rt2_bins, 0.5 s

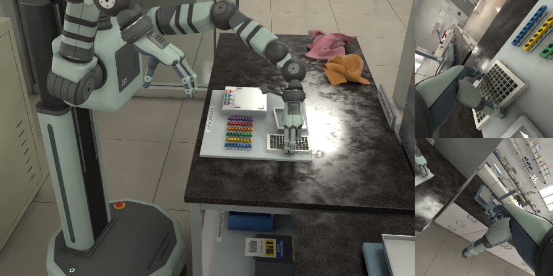R 425 -395 347, 0 0 -100, 100 0 0, 81, tips 13 -10 103, 18 89 104, 3 90 105, -11 90 102. L 622 -19 21, 5 -1 -100, -22 98 -2, 81, tips 12 9 104, 20 -84 105, 5 -85 105, -8 -34 53. Base. Camera 781 -1226 797, -27 80 -54, 95 31 -1

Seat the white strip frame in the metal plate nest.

0 128 128 128 128 128 128 0 128 128 128 128 128 128 128 128 128 128 128 128 128 128 140 128 128 128 52 128 128 128 128 128 128 128 128 128 128 127 126 128 128 128
